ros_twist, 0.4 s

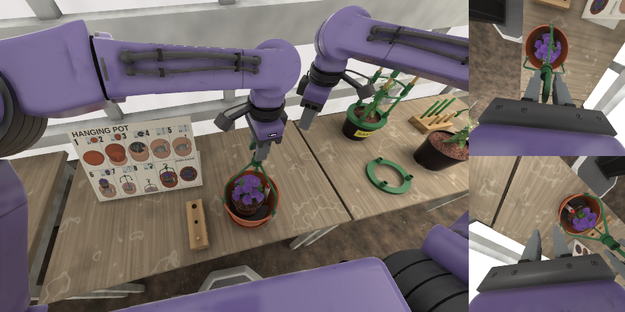R 464 -270 382, 0 -1 -100, -77 64 0, 26. L 395 -121 371, 0 -1 -100, 100 8 0, 26. Base. Head -10 54. Camera 122 -13 742, 58 -10 -81, -17 -99 0

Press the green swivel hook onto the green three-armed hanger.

right_twist: {linear: {x: 0.000, y: 0.000, z: 0.000}, angular: {x: 0.00, y: 0.00, z: 0.00}}
right_gripper: {position: 0.026}
left_twist: {linear: {x: 0.001, y: -0.001, z: 0.152}, angular: {x: 0.00, y: 0.00, z: 0.00}}
left_gripper: {position: 0.026}
cmd_vel: {linear: {x: 0.000, y: 0.000}, angular: {z: 0.000}}
head: {pan: 0.00, tilt: 0.00}
